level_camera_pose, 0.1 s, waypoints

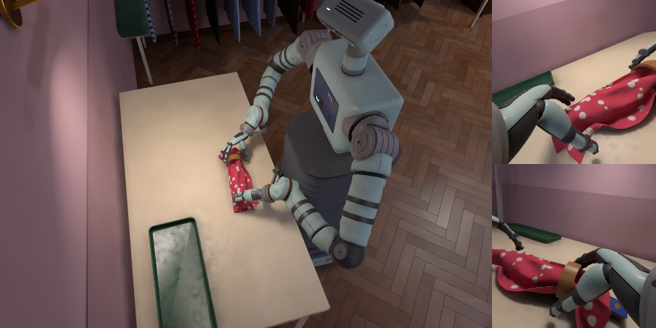R -45 1095 816, -3 76 -65, -93 -26 -27, 76, tips 13 -5 105, 18 83 106, 3 84 105. L 1 1099 649, -21 88 43, 96 10 27, 79, tips 12 6 104, 17 -85 105, 4 -86 105. Base. Camera 1133, 0 81 59, 100 0 0
R489774454497576435407474473076t500500500i500500500m500500500 L500775412479588543596510527079t500500500i500500500m500500500 B500500500

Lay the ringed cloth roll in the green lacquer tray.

R489772455497576435407474473076t500499500 L500775412479588543596510527080 B501501500
